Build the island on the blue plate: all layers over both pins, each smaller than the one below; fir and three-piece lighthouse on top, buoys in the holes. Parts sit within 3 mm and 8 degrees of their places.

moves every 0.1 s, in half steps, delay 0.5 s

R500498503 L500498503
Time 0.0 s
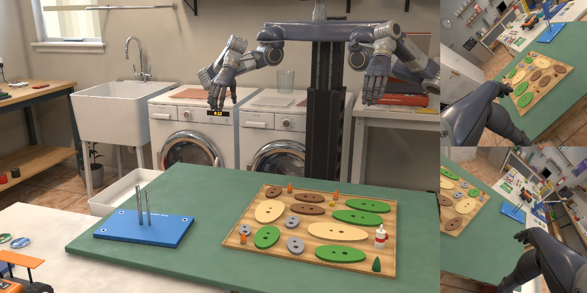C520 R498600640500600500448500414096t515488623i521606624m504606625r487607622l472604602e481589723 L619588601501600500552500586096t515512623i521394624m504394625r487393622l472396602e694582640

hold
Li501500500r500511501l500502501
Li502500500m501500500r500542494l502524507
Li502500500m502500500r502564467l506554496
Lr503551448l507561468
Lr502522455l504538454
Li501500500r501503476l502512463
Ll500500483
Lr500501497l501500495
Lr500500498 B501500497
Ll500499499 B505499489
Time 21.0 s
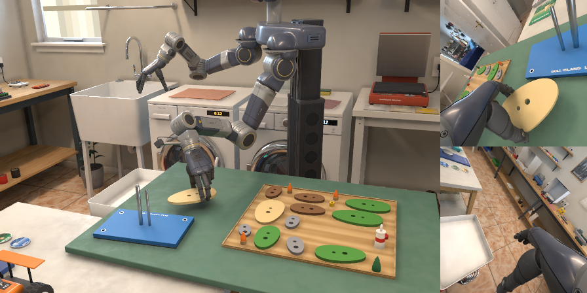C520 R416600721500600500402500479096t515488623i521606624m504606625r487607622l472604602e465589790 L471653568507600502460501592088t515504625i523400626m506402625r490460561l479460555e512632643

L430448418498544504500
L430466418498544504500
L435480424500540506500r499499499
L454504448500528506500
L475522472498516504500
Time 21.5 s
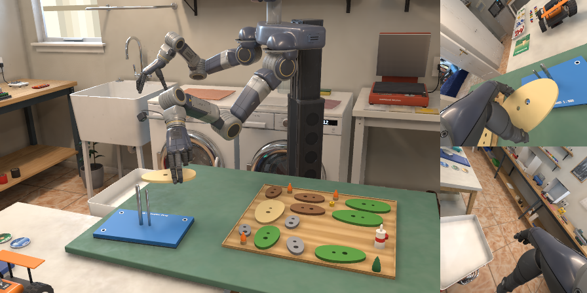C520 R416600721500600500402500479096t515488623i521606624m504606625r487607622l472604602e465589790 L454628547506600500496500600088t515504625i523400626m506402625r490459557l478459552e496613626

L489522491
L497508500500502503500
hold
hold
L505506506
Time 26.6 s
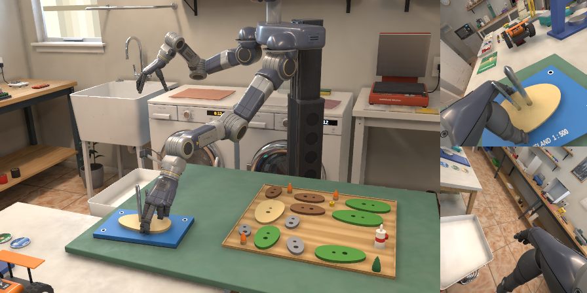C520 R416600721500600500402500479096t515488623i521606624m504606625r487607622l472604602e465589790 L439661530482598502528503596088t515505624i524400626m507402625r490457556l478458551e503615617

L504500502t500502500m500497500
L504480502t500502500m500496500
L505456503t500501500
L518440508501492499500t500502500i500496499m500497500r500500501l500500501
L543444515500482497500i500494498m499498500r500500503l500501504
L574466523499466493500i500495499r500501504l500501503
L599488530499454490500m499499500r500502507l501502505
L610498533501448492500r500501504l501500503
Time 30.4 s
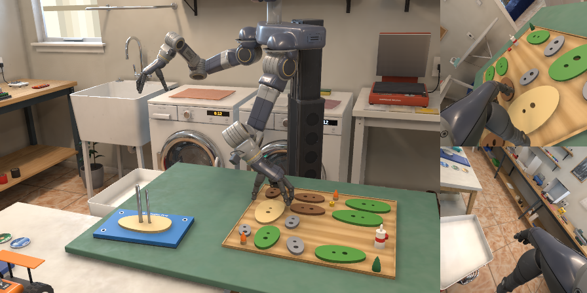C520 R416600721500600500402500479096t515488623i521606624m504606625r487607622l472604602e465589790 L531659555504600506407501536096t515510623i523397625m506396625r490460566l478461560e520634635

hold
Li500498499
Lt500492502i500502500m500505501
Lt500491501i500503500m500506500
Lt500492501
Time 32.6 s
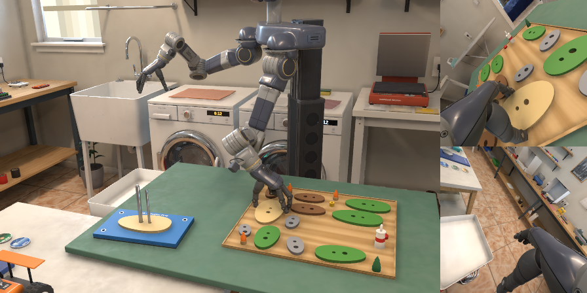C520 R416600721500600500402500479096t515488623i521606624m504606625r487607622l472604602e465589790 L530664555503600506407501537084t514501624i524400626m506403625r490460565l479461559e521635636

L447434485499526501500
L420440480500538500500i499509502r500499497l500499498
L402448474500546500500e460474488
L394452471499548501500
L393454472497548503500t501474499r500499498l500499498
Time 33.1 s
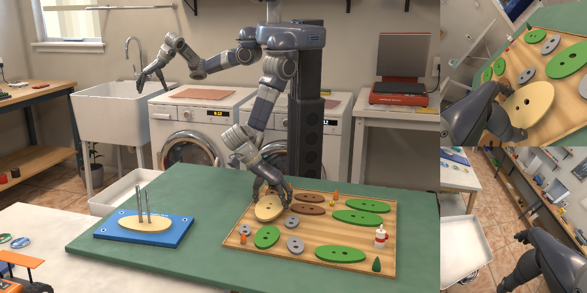C520 R416600720500600500402500479096t515488623i521606624m504606625r487607622l472604602e465589790 L529658555504600506408501538082t515499624i524400626m506403625r490460561l479460555e520634635

L395454472499550501500
L395454472499550501500
L395454472498548504500r500499499
L395454472498548504500
L394454471500550503500
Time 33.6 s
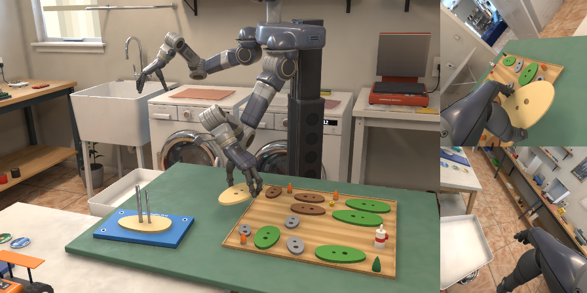C520 R416600721500600500402500479096t515488623i521606624m504606625r487607622l472604602e465589790 L502642547505600503433501574082t515499624i524400626m506402625r490459558l478459552e509626630

L394456471500550503500
L393464472500550503500
L393472472498550504500
L398480473498548504500
L411488475500544503500
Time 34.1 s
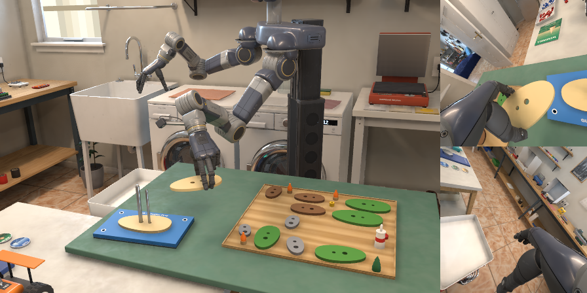C520 R416600721500600500402500479096t515488623i521606624m504606625r487607622l472604602e465589790 L475631540506600501470501595082t515499624i524400626m506402625r490458556l478458551e501618625

L439506482500530503500
L466522492500516506500
L487520498
L500506500500502503500
hold
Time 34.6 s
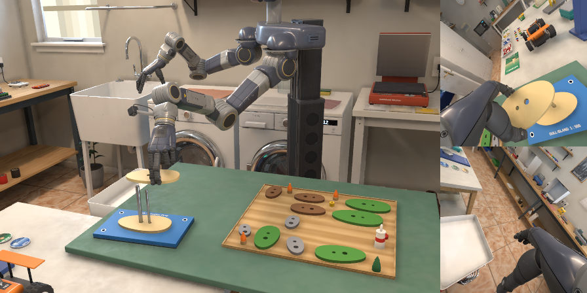C520 R416600721500600500402500479096t515488623i521606624m504606625r487607622l472604602e465589790 L445623532505600499516501599082t515499624i524400626m506402625r490458556l478458551e494603617

hold
hold
hold
hold
L504498502
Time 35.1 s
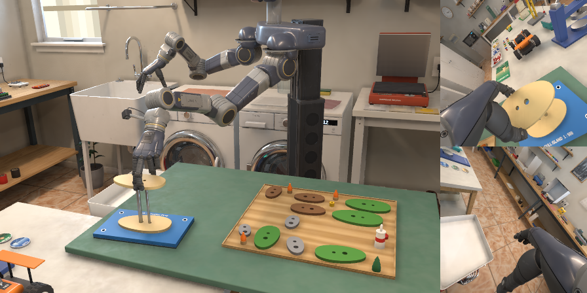C520 R416600721500600500402500479096t515488623i521606624m504606625r487607622l472604602e465589790 L438626530503600498528501596082t515499624i524400626m506402625r490458556l478458551e493598613

hold
Lt500474499i500509502r499499500
L503498503
hold
L504500504
L505504506499500499500
L504508507
L502510506
L503512503
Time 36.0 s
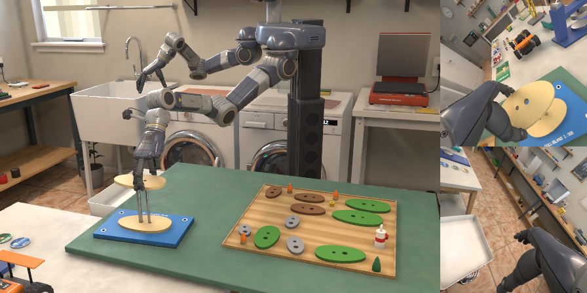C520 R416600721500600500402500479096t515488623i521606624m504606625r487607622l472604602e465589790 L438626530502600498527501596082t514499624i524400626m506402625r490457556l478458551e493599613

L503512500
L503510500
hold
hold
hold
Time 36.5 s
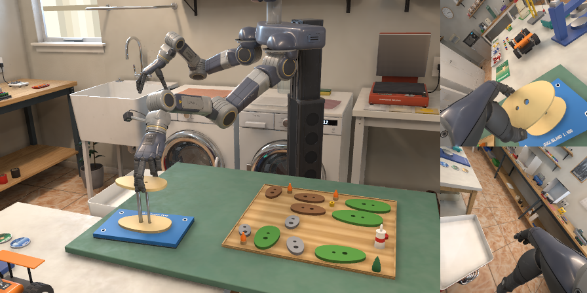C520 R416600721500600500402500479096t515488623i521606624m504606625r487607622l472604602e465589790 L439628531503600498527501596082t514499624i524400626m506402625r489457556l478458551e493601615

L501494504
L501490507
L501496504
L503504503
hold
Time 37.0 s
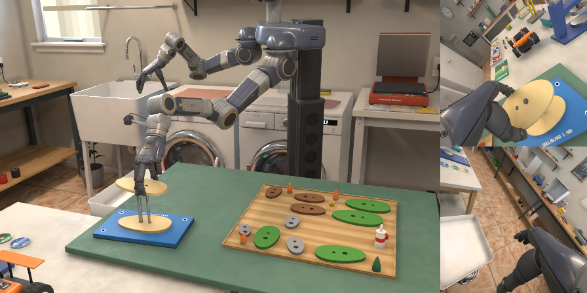C520 R416600721500600500402500479096t515488623i521606624m504606625r487607622l472604602e465589790 L439631531503600498528501596082t514499624i524400626m506402625r489457556l478458551e494602615

hold
hold
L504494502
L506492500t502474499i499510502m500515500
L506496500
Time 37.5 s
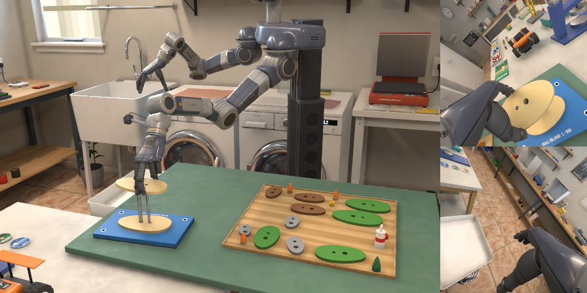C520 R416600721500600500402500479096t515488623i521606624m504606625r487607622l472604602e465589790 L439630531503600498527501596082t514498624i524400626m506402625r489457556l478458551e494602615

L504502502
hold
hold
hold
L500494500
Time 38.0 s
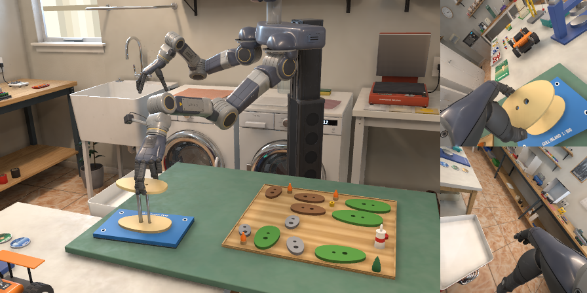C520 R416600721500600500402500479096t515488623i521606624m504606625r487607622l472604602e465589790 L439630531503600498527501596082t515498624i524400626m506402625r489457556l478458551e494602615

L499490501
L499496501
L500504503
hold
hold
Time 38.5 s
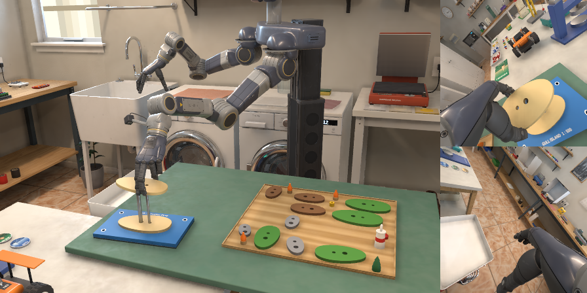C520 R416600721500600500402500479096t515488623i521606624m504606625r487607622l472604602e465589790 L439631531503600498528501596082t515498624i524400626m506402626r489457556l478458551e494602615

hold
L501514501t500478500i500507502m500512500
L501532501t500480500i500506501m500511500
L504548502501498504500t499482500i500505501m500510500
L506554500502500509500t500484500
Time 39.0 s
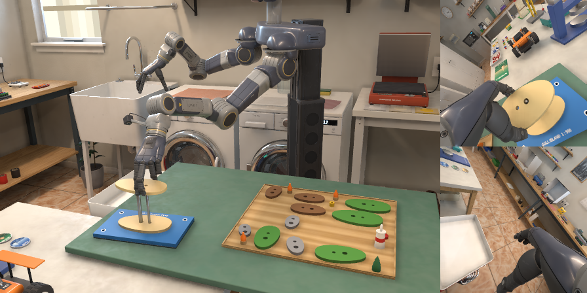C520 R416600721500600500402500479096t515488623i521606624m504606625r487607622l472604602e465589790 L439631531503600498528501596082t515498624i524400626m506402625r489457556l478458551e494602615

L506550500502500509500i499504501
L504538502504500510500t500485500m500510500
L507526502505500517500t500486500m500509500
L508512501506500524500i500504501
L508506501506500524500
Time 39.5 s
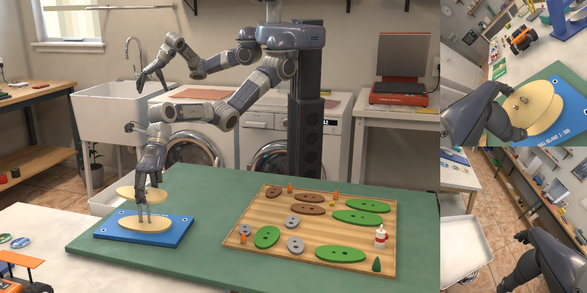C520 R416600721500600500402500479096t515488623i521606624m504606625r487607622l472604602e465589790 L438639531501600498527501596083t514499624i524400626m506402625r489457556l478458551e495604615

L507510499506500522500t500487501e504512510
L504520502504500507500
L501534501500500494500
L501550501
L501554501
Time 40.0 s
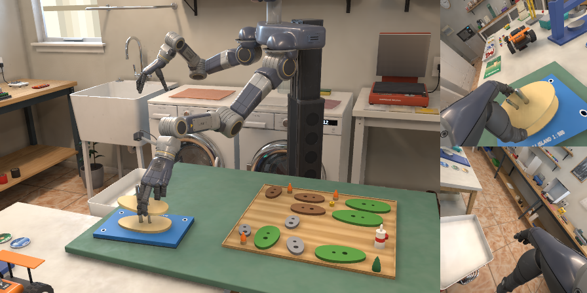C520 R417600721500600500402500479096t515488623i521606624m504606625r487607622l472604602e465589790 L439647531485599503527501596083t515499624i524399626m506402625r489457556l478458551e499611617

L503540503
L503518503
L501504501
hold
hold
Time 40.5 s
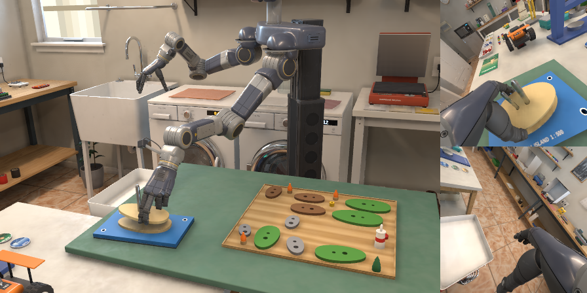C520 R416600721500600500402500479096t515488623i521606624m504606625r487607622l472604602e465589790 L439655531482598504527501596083t515499625i524400626m506402625r489457556l478458551e500613619

hold
Lt500493500i500501500m500504500
Lt500499500i501500500m500500501
Lt500502500i500498500m500499500
L501494501t500503500i500497499m500497500
L503472503t500503500m500497499
L507448502i500499500m500497500
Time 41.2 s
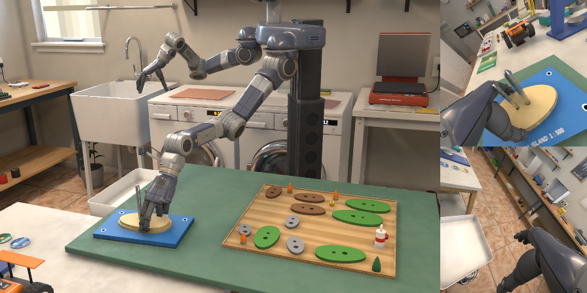C520 R416600721500600500402500479096t515488623i521606624m504606625r487607622l472604602e465589790 L439659531482598504527501596084t515499624i524399626m506401625r489457556l478458551e501614619

L531444502499500499500t500505500m500500501r500501502l500501501
L562452501499502496500i500499499m500501500r500503503l501502503
L595474501r500502506l501503504
L617492503499502496500r500500505l501501505
L629502503499502493500r500500503
L629502503499502493500r500500502l501501502
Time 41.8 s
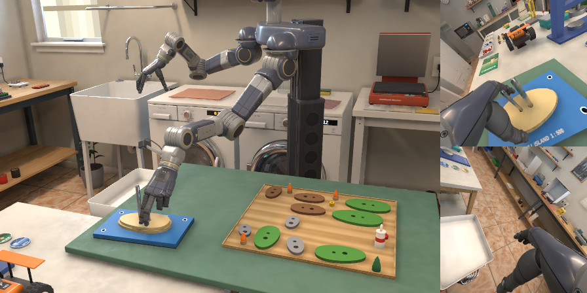C520 R416600721500600500402500479096t515488623i521606624m504606625r487607622l472604602e465589790 L440652531482598504527501596090t514503624i524399626m506397625r489457556l478458551e500614619

L629502503500502494500r500500502l500500502
L629500503500504494500r500500502
L629500503498504494500r500500502
L629502503498502494500l501500501
L629502503500502494500
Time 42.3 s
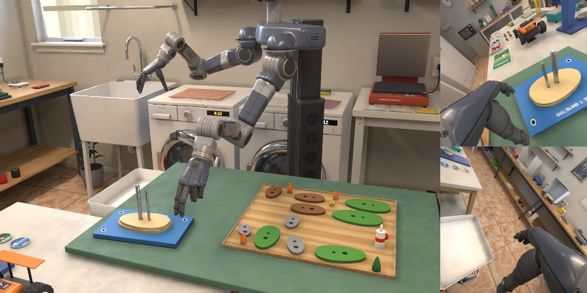C520 R417600721500600500402500479096t515488623i521606624m504606625r487607622l472604602e465589790 L469648532487599502529502596093t514507624i524399625m506399625r490459562l478461557e508623623

L629500503500502494500r500501501
L627500505498502494500
L627502505498502494500e525502486
L626500503498502494500
L626500503499502496500
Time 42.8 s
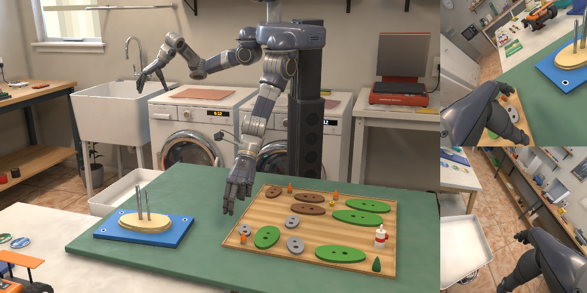C520 R417600721500600500402500479096t515488623i521606624m504606625r487607622l472604602e465589790 L508649532492600501532501595093t514507624i524399625m506399625r490459565l479461559e522632625

L627502505500502494500
L626500503499502493500
L627500505498502494500
L627500505498502494500
L627500505498502494500
